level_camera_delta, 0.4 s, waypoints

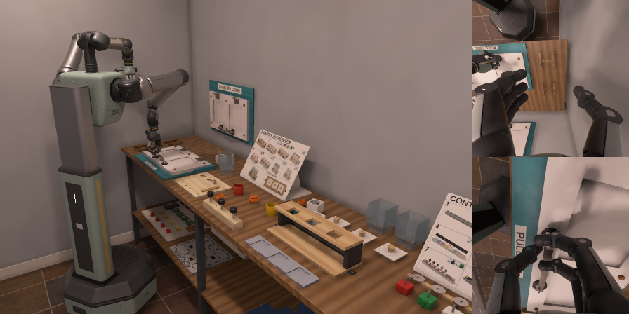R -530 728 2264, 0 100 0, 65 0 76, 22, tips 0 -21 145, 23 -13 126, 0 19 147, -23 -13 126. L -733 347 2547, 0 100 -1, -45 1 90, 76, tips 0 48 145, 23 -46 147, 0 -46 146, -23 -46 147. Base. Camera 1619, 0 32 95, 100 0 0

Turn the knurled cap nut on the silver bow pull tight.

R500500500500500500478t500514497i500500500m500484495r500500500 L500500500500500500501t500500500i500500500m500500500r500500500 B499500500
